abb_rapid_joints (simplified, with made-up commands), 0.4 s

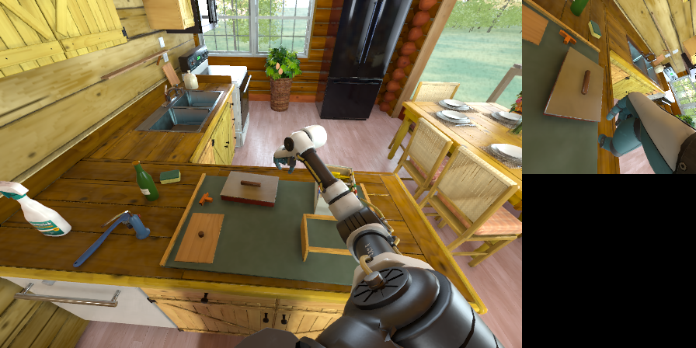R joints 27 45 83 47 -74 -28, 531 -520 985, 4 -21 -98, 95 32 -3, 18, tips 15 24 124, 15 70 125, 6 43 74, -10 40 66, -22 39 60. Torso joints 406. Base. Head -36 40. Camera 64 -56 1518, 61 -45 -65, -59 -81 0
MoveAbsJ [26.6,44.6,83.2,46.9,-74.1,-27.8], v10, fine, tool0;
g_MoveTo 17.8;
Set_thumb [15.1,24.0,123.9];
Set_index [14.9,70.1,125.1];
Set_middle [6.2,43.4,74.3];
Set_ring [-9.8,40.3,66.4];
Set_little [-21.7,39.0,59.9];
Set_torso [406.1];
Set_base [0.0,0.0,0.0];
Set_head [-36.2,40.1];

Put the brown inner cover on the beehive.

MoveAbsJ [23.9,36.2,93.0,44.6,-80.3,-26.8], v300, fine, tool0;
g_MoveTo 18.0;
Set_thumb [15.2,23.6,124.0];
Set_index [14.6,70.2,125.0];
Set_middle [6.1,43.4,74.5];
Set_ring [-9.8,40.3,66.5];
Set_little [-21.5,39.0,60.0];
Set_base [0.1,0.0,0.0];
Set_head [-36.1,40.1];
